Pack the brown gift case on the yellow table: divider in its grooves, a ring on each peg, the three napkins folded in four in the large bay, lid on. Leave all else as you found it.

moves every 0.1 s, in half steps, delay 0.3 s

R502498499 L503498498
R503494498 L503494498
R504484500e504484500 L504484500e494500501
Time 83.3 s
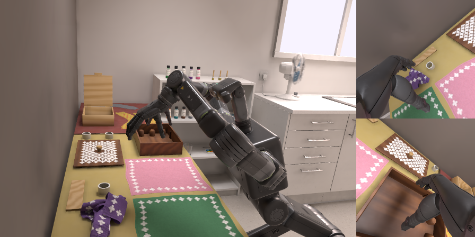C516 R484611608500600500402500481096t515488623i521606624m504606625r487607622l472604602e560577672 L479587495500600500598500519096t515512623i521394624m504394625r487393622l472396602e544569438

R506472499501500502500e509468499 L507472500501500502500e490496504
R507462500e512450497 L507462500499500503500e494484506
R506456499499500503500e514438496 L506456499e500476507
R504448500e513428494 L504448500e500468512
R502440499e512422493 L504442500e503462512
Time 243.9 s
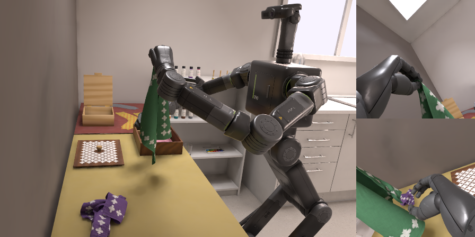C516 R477592537517526405402500482025t515528624i524568625m506567625r490540566l479539560e535580652 L486522517471524593507597477000t514460625i523452625m505451626r490457556l478458551e568565453

R509498462r500500501
R506498475t500496501l500500501
hold
hold
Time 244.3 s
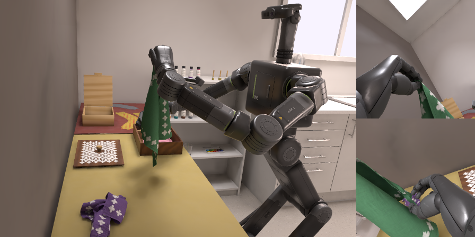C516 R478589528516526405401500483021t515530624i524566625m506566625r490540565l479539559e535587644 L486522517471524593507597477000t514460625i523452625m505451626r490457556l478458551e568565453

hold
hold
hold
hold
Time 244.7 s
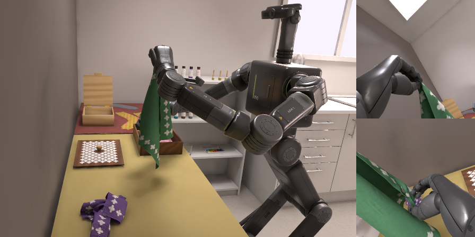C516 R479590525516526405401500483025t515527624i524567626m506567625r490540566l478539560e535587642 L486522517471524593507597477000t514460625i523452625m505451626r490457556l478458551e568565453

hold
hold
hold
Rt500505500i500495500m500496500
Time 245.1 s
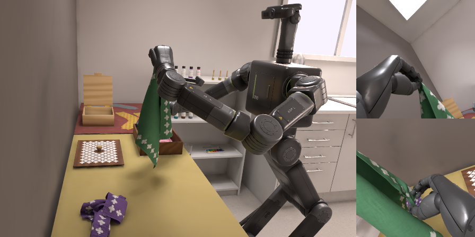C516 R479590526516526405401500483025t515527624i524567626m506567625r490540566l478539560e535587642 L486522517471524593507597477000t514460625i523452625m505451626r490457556l478458551e568565453

Ri500494500m500495500
Rt500505500i500494500m500495500
Rt500505500i500494500m500495500
Rt500504500i500494500m500495500
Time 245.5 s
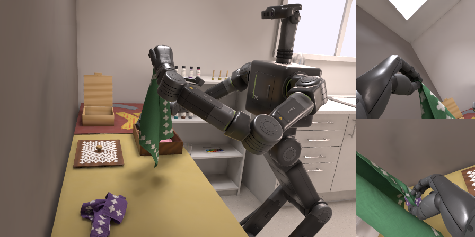C516 R479590526516526405401500483020t515530624i524564626m506565626r490540566l478539560e535587642 L486522517471524593507597477000t514460625i523452625m505451626r490457556l478458551e568565453

Rt500504500i500493500m500494500
Rt500505500i500493500m500494500
Rt500505500i500493499m500494500
Rt500505500i500493498m500494500
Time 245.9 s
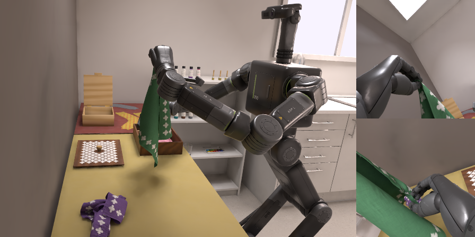C516 R479590526516526405401500483007t515535624i524556626m506558626r490540566l478539560e535587642 L486522517471524593507597477000t514460625i523452625m505451626r490457556l478458551e568565453

Rt500505500m500494500
Rt500507499m500495499
Rt500506499i499499500m500498499
Rt501511496i497495498m500495496r500500499l500500499
